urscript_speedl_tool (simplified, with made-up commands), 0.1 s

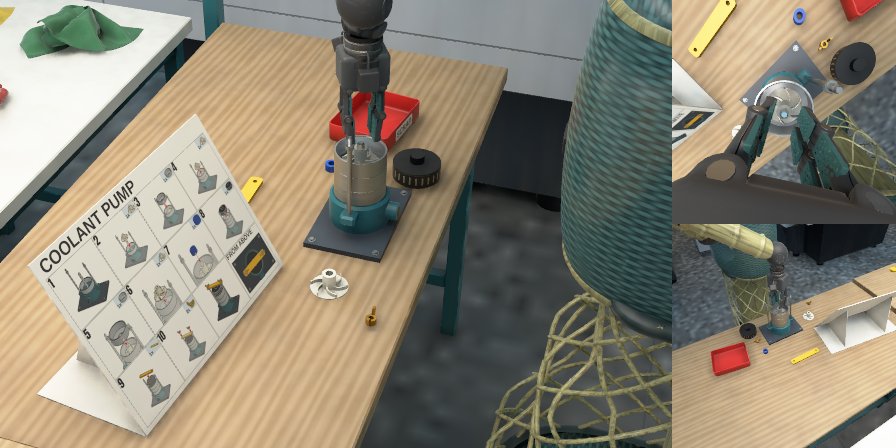R 47 930 1480, 0 100 1, 98 0 21, 31. Camera 1131, 0 61 79, 100 0 0

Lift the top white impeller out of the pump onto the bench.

speedl(in_tool([-0.002, 0.000, 0.094, 0.00, 0.00, 0.00]), a=5)
rq_move(185)
